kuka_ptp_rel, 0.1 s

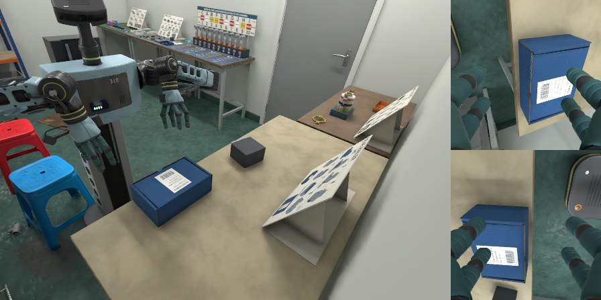R joints 120 59 -100 118 109 -86 -121, 424 -181 1016, 14 14 -98, -99 0 -14, 79, tips 19 -47 131, 19 48 131, -19 48 131, -19 -47 131. L joints 77 51 -54 137 82 -102 -102, 388 130 1002, 37 -14 -92, 93 0 37, 80, tips 18 48 131, 19 -48 131, -19 -48 131, -19 48 131. Torso joints 617. Base. Camera 1043 -350 1460, -52 63 -58, 74 67 7

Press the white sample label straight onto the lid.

END
